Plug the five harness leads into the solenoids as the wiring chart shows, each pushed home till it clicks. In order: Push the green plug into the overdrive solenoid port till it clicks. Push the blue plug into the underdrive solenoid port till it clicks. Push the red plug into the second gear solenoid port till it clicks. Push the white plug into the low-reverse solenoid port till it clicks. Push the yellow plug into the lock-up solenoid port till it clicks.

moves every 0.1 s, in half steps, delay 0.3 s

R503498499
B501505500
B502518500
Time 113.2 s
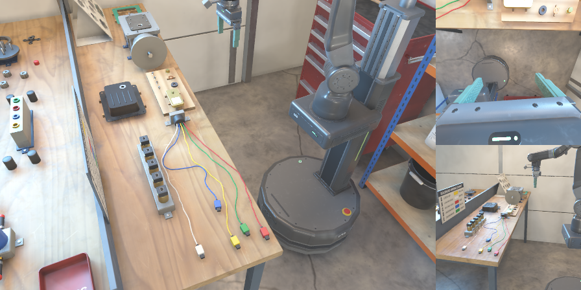C546 R513663551500600500453500588110e598577527

B503531500
B503536501
B503529501
R498502503 B501514500
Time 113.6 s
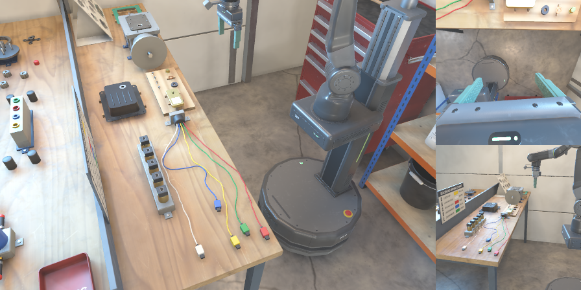C546 R515663548500600500453500588110e599577524

hold
hold
hold
hold
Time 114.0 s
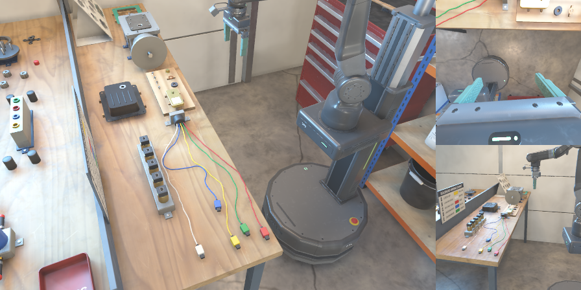C546 R519663536500600500453500588110e604577513

hold
hold
hold
R502504476499506497460
